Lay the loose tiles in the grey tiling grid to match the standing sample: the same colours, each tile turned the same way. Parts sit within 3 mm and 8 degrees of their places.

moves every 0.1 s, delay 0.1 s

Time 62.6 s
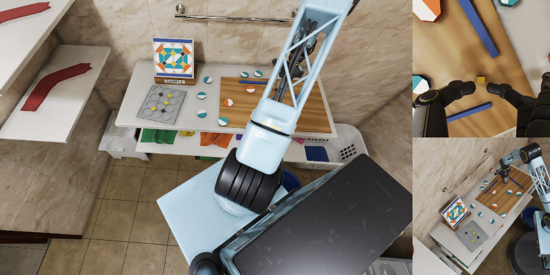C561 R608703444504600504564495576020t500477657i530624657m500520660r470625657e571545376

R500506500
R500512500500501500500
R500514500
R500511501t500502501m500498500
R500507500t500506501m500495500
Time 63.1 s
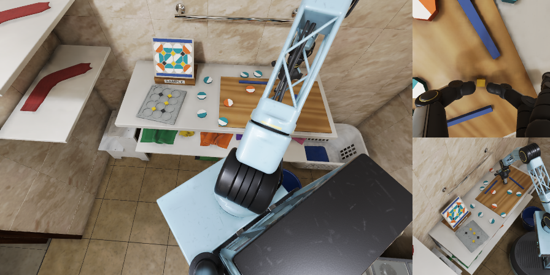C561 R608707444504600504565495576020t500477657i530624657m500520660r470625657e571547377

R500504500t500506500m500495500
Rm500495500
Rt500504500m500494500
Rt500500499i500499501m500497498
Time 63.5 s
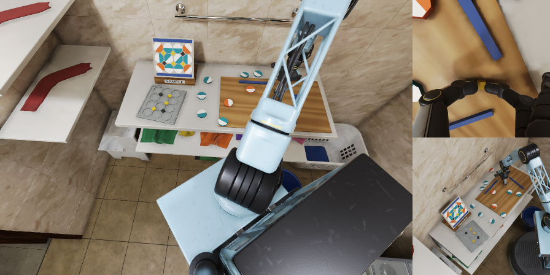C561 R608709444504600504565495576012t500482658i530624657m500516661r470625657e572549378

Rt500501498i500493506m500496497r500496503
Rr500493506
Rt500503498i500492506m500495498r500493506
R500499500i500492506r500492506
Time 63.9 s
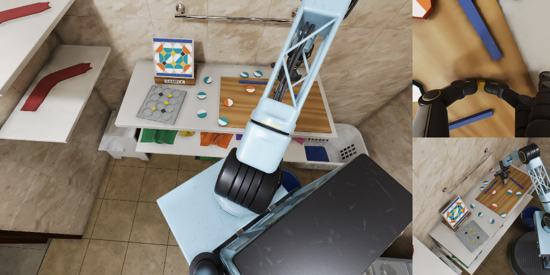C561 R608709444504600504565495576011t500481658i530619662m500515660r470621660e572549378

R500498500i500492506
Ri500492505r500496503
R500498499i500495503r500495503
hold
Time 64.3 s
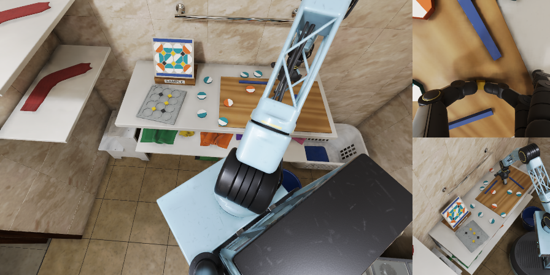C561 R609708444504600504565495576011t500481658i530610668m500515661r470613666e572548378

Ri500498501
R500499500r500496502
hold
hold
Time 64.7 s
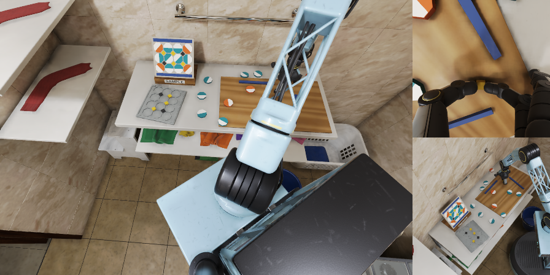C561 R609708444504600504565495576011t500481658i530606670m500515661r470607670e571548378

hold
R500499500t500503499
R499496500i500502499m500496498r500502499
R495492499i500504498r500504498
R488489498t500502499i500505497m500497499r500506497
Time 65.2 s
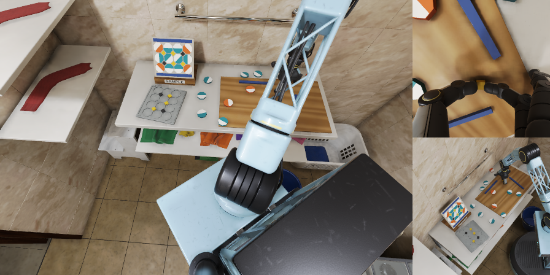C561 R608707444504600504565495576011t500481658i530607670m500515661r470607670e571548378

R477486497500501500500i500505497r500505497
R466483497500502500500i500505497r500504497
R451481495500503500500i500504497r500503497
R441482493500503500500i500503498r500503497
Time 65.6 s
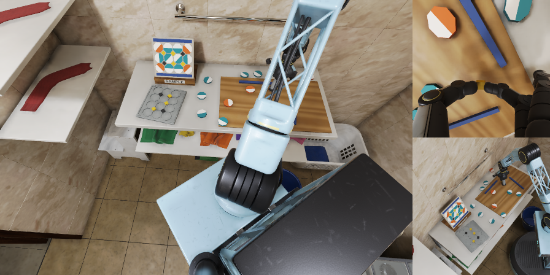C561 R598701443504600504566494574011t500481658i530614666m500515661r470613666e565542376

R435487492500503500500i500502498r500503498
R434493493500503500500i500502498
R435497493499504500500r500502499
R435499493499504500500
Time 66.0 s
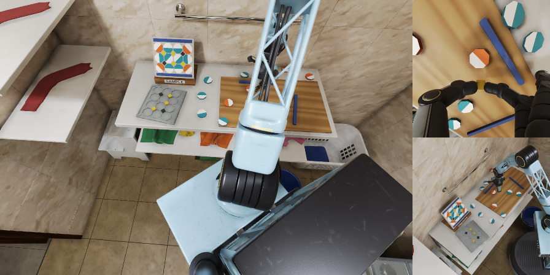C561 R571696440504600505570494571011t500481658i530616664m500515661r470616664e548533373

R434500492499503500500i500501499
R435500493500503500500
R435500493500503501500e463495495
R435500492499503501500i500501500e463496494
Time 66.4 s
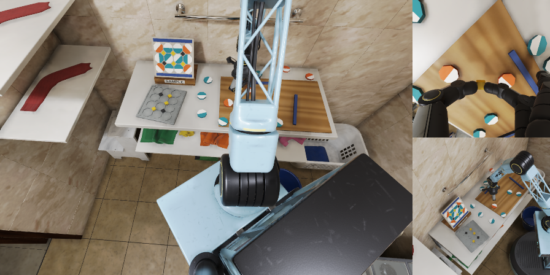C561 R544696437505600505574494567011t500481658i530617663m500515661r470617663e530530372

R436500492499503500500e461498494
R435500493500503500500
R435500493500503500500
R435500492500503501500i500501499
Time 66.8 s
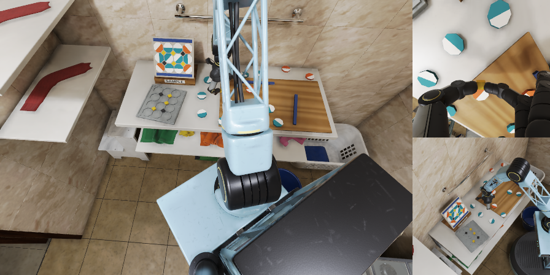C561 R518696434504600504577494564011t500481658i530618663m500515661r470617663e514529370

R434500493500503501500
R435500493500503500500
R435500493500503500500i500499500
R435501492500503500500
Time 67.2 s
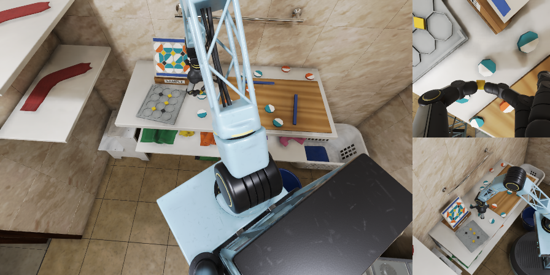C561 R490696431504600504580494560011t500481658i530619662m500515661r470617663e496530366

R436501492500503500500
R435503493500503501500
R434508493500503501500
R436514493500503500500
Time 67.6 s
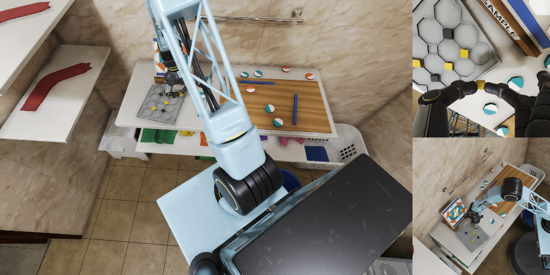C561 R464697428504600503582495556011t500481658i530617662m500515661r470617663e480533361

R441516494501503500500
R449515494
R461511495500502501500e479514498
R471508497e486510499
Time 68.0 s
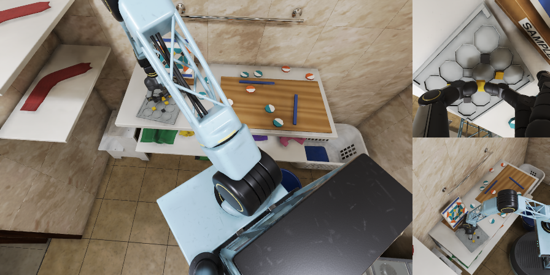C561 R440703425505600503584494553011t500481658i530617662m500515661r470617663e464541358

R483505499e492506500
R491503498e496503500
Re500501500
hold
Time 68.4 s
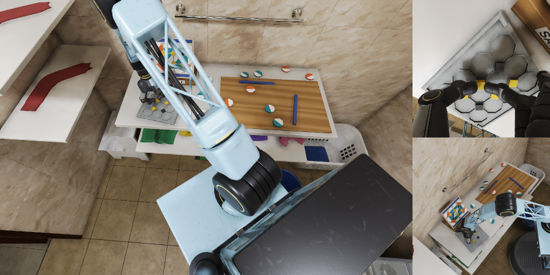C561 R434705424504600503585495552011t500481658i530617662m500515661r470617663e459544358

hold
R500500501500501500500
hold
R500500500
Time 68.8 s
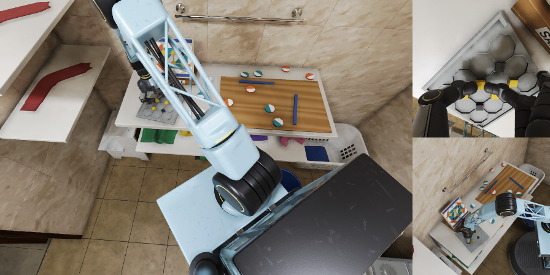C561 R433705425504600503585495552011t500481658i530617662m500515661r470617663e459544358

hold
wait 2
R501501501500501500500
R502503501
R501504501500501500500
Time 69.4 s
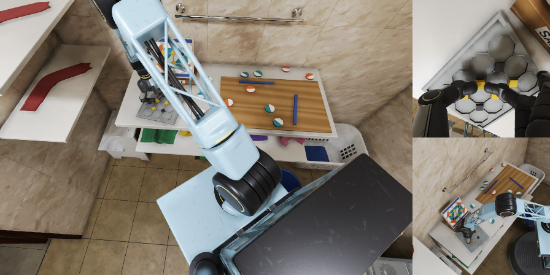C561 R434705425504600503586495551011t500481658i530617662m500515661r470617663e459544358

R500503500500501500500
R500502500
R500502500
R500502500
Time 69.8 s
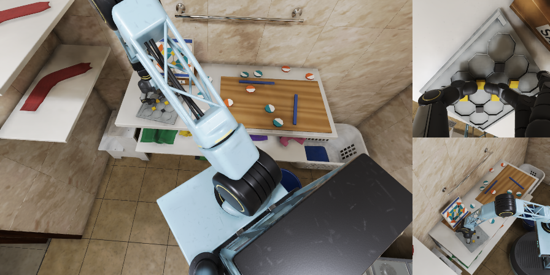C561 R434707425504600503586495550011t500481658i530617662m500515661r470617663e459545359

R500502500
hold
hold
hold
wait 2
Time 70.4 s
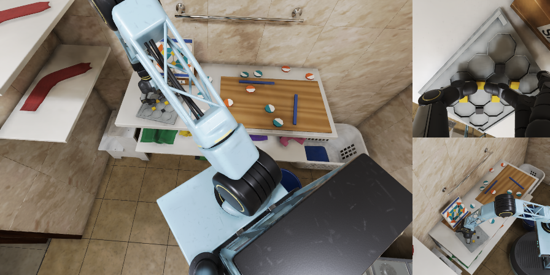C561 R434707425504600503586495550011t500481658i530617662m500515661r470617663e458546359

Rt500501500m500499499
R500501500t500501500m500499500
R500499500t500499500m500501500
R500497500
R501493500t500498500m500502500
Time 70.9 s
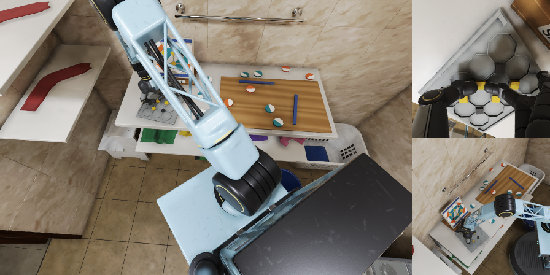C561 R434707425504600503586495550012t500481659i530617662m500516661r470617663e459546359

R501490499i500503498r500504497
R505485498500498500500t500496499i500505496m500505499r500505496
R511483496500494500500t500493499i500506496m500507499r500505495
R522480494499489499500t500491499m500510499r500504497
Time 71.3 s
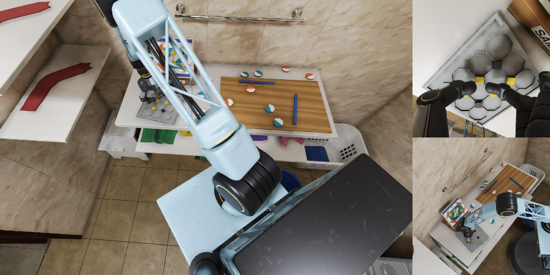C561 R435702425504600503585495552018t500478658i530621660m500519660r470621660e460543357

R533478491498484499500t500489501i500502498m500511500
R547476490498477499500t500489501i500501499m500511500r500502499
R559477492498472499500
R564483496498470498500t500495501
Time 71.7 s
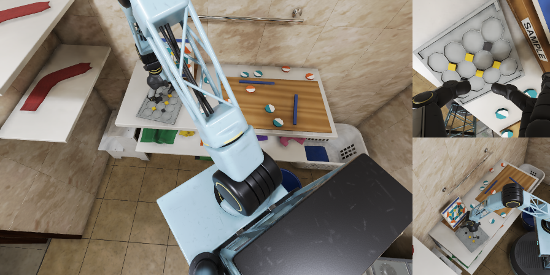C561 R451693421505600503568495573042t500466658i530624657m500532660r470625657e471533355

R564491501498469497500t500498500m500502500e548483509
R563497506498469497500r500502498e546490513
R564499512498470498500r500502498
R563500516498470498500
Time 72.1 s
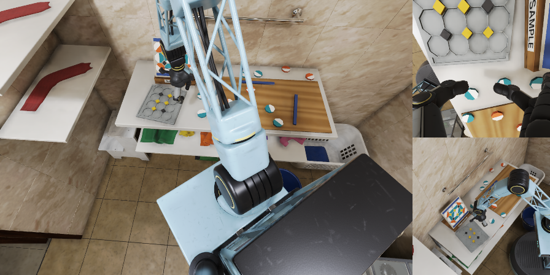C561 R477690422506600504529494595048t500463658i530625657m500534660r470623658e491525357

R561500521499470497500
R558500524500470497500
R555500527500471497500
R554500530500471498500
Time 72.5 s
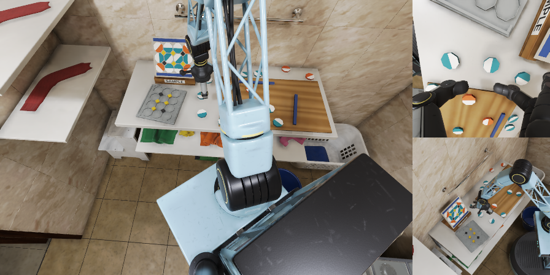C561 R502690431508600506486495599048t500463658i530625657m500534660r470623659e509525363

R552500532500471498500
R551501534501471498500
R549502536502471498500
R549508538502470498500
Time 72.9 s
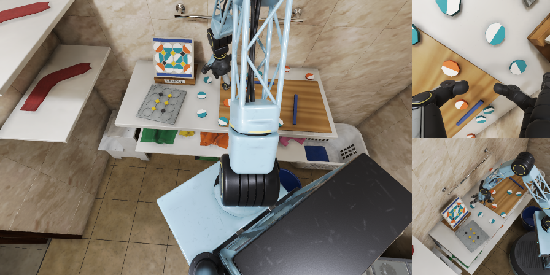C561 R523690444508599510446496584048t500463658i530625657m500534660r470623659e526527369

R549515541502470498500
R548521543502469498500
R547522544503469499500
R543519542503471499500e557535516
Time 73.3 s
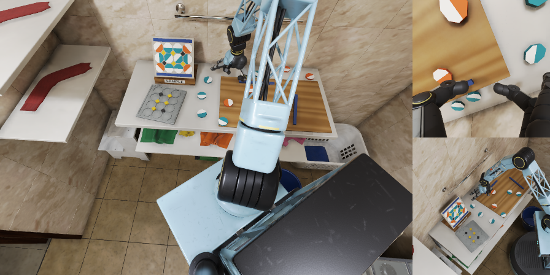C561 R543696461505599514415497553048t500463658i530625657m500535660r470623659e546537377

R538516539503475499500
R529513532503480500500
R521510524502485500500
R513505515502490500500
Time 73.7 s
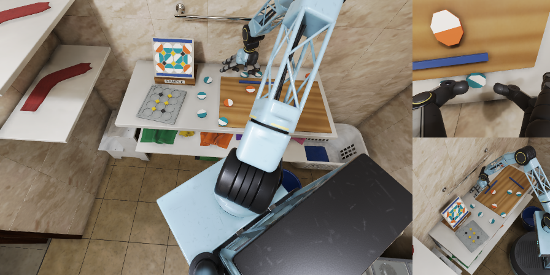C561 R558703476500598518402496522048t500463658i530625657m500535660r470623659e567552382

R506503508501495500500
R502502503501498500500
hold
hold
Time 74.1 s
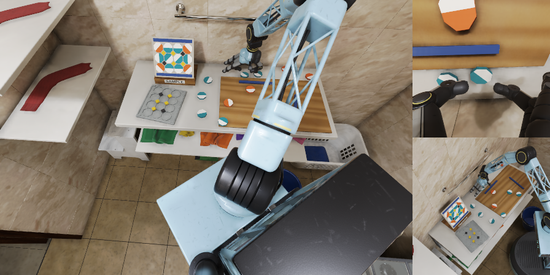C561 R560704479499598519401497514048t500463658i530625657m500535660r470623659e573556384

hold
R500499500
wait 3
R500506499500500499500
R500512498501499499500
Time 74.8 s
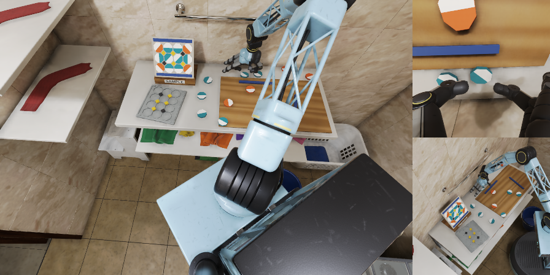C561 R560704479499598519401497515048t500463658i530625657m500535660r470623659e573556384

R499514497
R500510498t500501500m500498500r500502498
R499506499500500499500t500505500m500495500
hold
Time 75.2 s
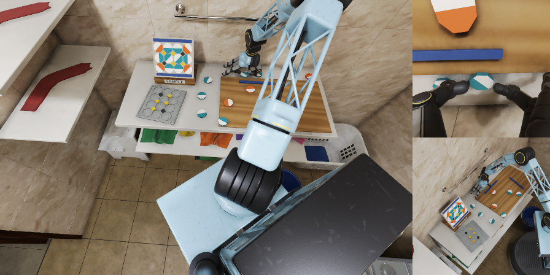C561 R560709479500598520401497514047t500463658i530625657m500534660r470622659e572558385

R499501499m500495500
R501500499t500502499m500499499
Rt500504498i500495504m500496498r500500499
Ri500493506r500497502
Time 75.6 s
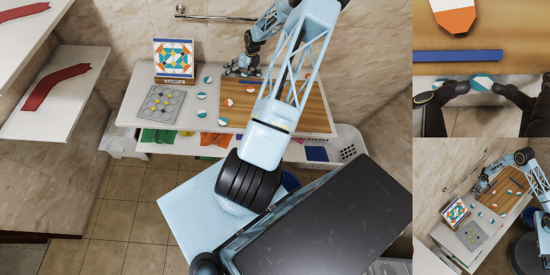C561 R560710478501598520401498514042t500467658i530625657m500531660r470622660e571558386

Rt500503499i500493506r500496503
Ri500492506r500498502
R500500500i500492506
R500499500500500500500r500501499
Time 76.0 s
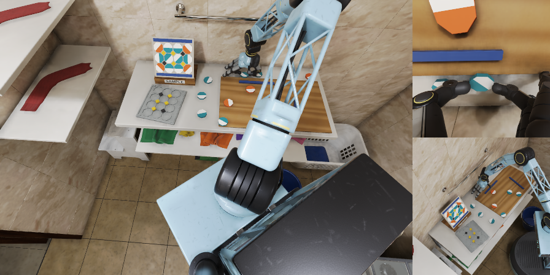C561 R560710478500598520401498514041t500467658i530620661m500531660r470614666e571558386

Ri500492506
R500499501
R500499501i500492506r500497502
hold
